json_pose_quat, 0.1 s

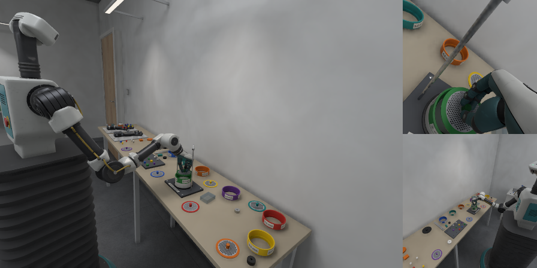R 551 -347 109, 0 0 -100, 97 -26 0, 5, tips 15 35 124, 24 55 126, 6 56 125, -10 43 56, -22 42 51. Base. Camera -223 -1033 609, 77 58 -26, 61 -79 7
{"arm": {"position": [0.551, -0.347, 0.109], "rotation": [0.002, 0.793, 0.609, 0.000], "gripper": 0.005, "thumb": [0.015, 0.035, 0.124], "index": [0.024, 0.055, 0.126], "middle": [0.006, 0.056, 0.125], "ring": [-0.010, 0.043, 0.056], "little": [-0.022, 0.042, 0.051]}, "base": [0.000, 0.000, 0.000]}

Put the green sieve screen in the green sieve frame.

{"arm": {"position": [0.551, -0.347, 0.101], "rotation": [0.001, 0.793, 0.610, -0.001], "gripper": 0.000, "thumb": [0.017, 0.047, 0.120], "index": [0.022, 0.048, 0.123], "middle": [0.006, 0.052, 0.123], "little": [-0.021, 0.042, 0.051]}}
